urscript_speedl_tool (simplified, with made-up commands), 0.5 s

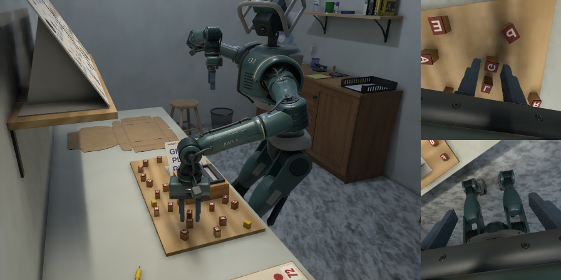R 9 338 1453, 0 100 0, -7 0 100, 110. L -52 579 810, -1 100 0, -100 -1 -3, 32. Base. Camera 628, 0 39 92, 100 -1 0

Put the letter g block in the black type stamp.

right: speedl(in_tool([0.000, 0.000, 0.000, 0.00, 0.00, 0.00]), a=5)
right: rq_move(0)
left: speedl(in_tool([0.000, 0.001, 0.016, 0.00, 0.00, 0.00]), a=5)
left: rq_move(229)
set_base([0.000, 0.000, 0.000])
